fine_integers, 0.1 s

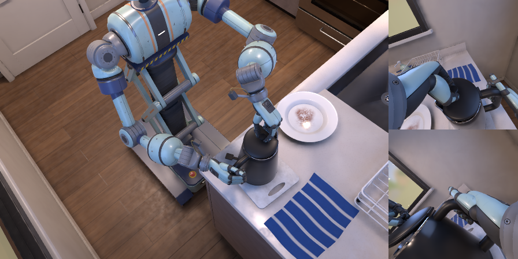R 695 -100 150, 43 89 -12, 90 -43 7, 0, tips 63 98 77, 22 52 80, 5 49 81, -11 45 80. L 679 -24 249, 9 -27 -96, -99 -17 -4, 4, tips 16 -33 123, 16 -60 125, 6 -45 63, -10 -43 56. Camera 1002 -480 1254, -43 27 -86, 65 75 -9
69550,-9971,15021,-16162,-10976,-15058,0,6343,9799,7737,2221,5162,8015,506,4905,8066,-1147,4465,7970,67897,-2365,24870,22579,-19207,3708,404,1553,-3330,12347,1563,-6001,12478,647,-4465,6287,-997,-4328,5579

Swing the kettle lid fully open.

69726,-9948,13798,-16661,-11338,-14654,0,6353,9641,7959,2226,5055,7642,497,4874,7335,-1182,4557,7102,68039,-2935,25941,23130,-19976,2994,0,1861,-6628,10746,2268,-2669,10670,638,-4482,6350,-996,-4336,5581
